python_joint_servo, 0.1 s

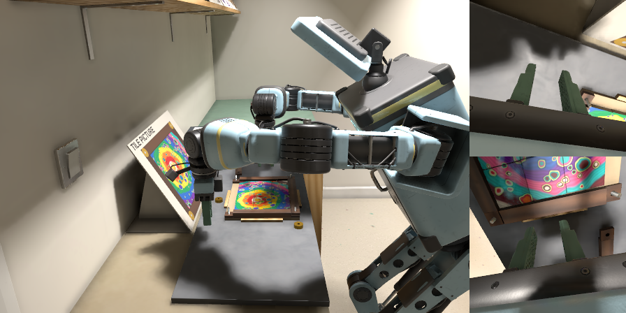R joints 118 37 -81 115 92 -98 -13, 444 -133 90, 0 1 -100, 100 3 0, 33. L joints 135 35 -110 82 -76 81 50, 592 229 73, 0 0 -100, 11 -99 0, 34. Torso joints 376. Base. Camera 410 1130 558, 11 -94 -33, -99 -9 -5
right.servo_j([2.058, 0.639, -1.414, 2.011, 1.613, -1.702, -0.227])
right.gripper.move(0.033)
left.servo_j([2.348, 0.607, -1.923, 1.430, -1.326, 1.408, 0.870])
left.gripper.move(0.034)
torso.move(0.376)
base.move(0.000, 0.000, 0.000)

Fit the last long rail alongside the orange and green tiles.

right.servo_j([2.060, 0.730, -1.401, 1.946, 1.612, -1.716, -0.390])
left.servo_j([2.349, 0.607, -1.923, 1.429, -1.326, 1.409, 0.870])
